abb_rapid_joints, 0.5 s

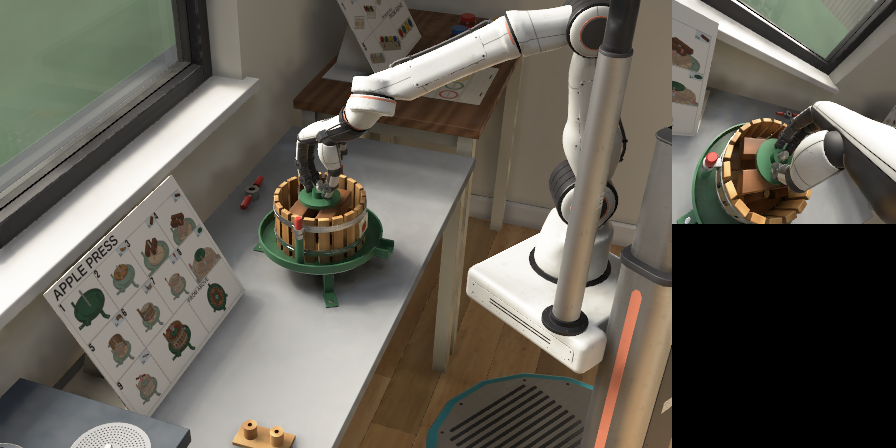R joints -52 0 116 -54 52 61, 457 367 201, 1 1 -100, 100 5 1, 23, tips 23 45 176, 34 90 178, 9 89 177, -14 61 80, -31 59 73. Torso joints 422. Base. Camera -811 1271 1148, 67 -50 -56, -60 -80 0
MoveAbsJ [-52.0,0.1,115.9,-54.4,52.1,60.5], vmax, fine, tool0;
g_MoveTo 23.5;
Set_thumb [22.6,44.5,175.7];
Set_index [33.8,89.5,177.8];
Set_middle [8.6,89.1,177.1];
Set_ring [-14.1,61.2,79.7];
Set_little [-31.0,59.0,72.5];
Set_torso [421.7];
Set_base [0.0,0.0,0.0];

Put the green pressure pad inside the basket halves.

MoveAbsJ [-52.0,0.4,116.6,-54.9,51.2,61.8], vmax, fine, tool0;
g_MoveTo 8.8;
Set_thumb [24.2,68.5,167.7];
Set_index [32.0,76.0,173.2];
Set_middle [8.7,78.4,172.6];
Set_ring [-14.3,61.6,79.4];
Set_little [-30.4,58.8,73.1];
Set_base [-0.2,0.1,0.0];
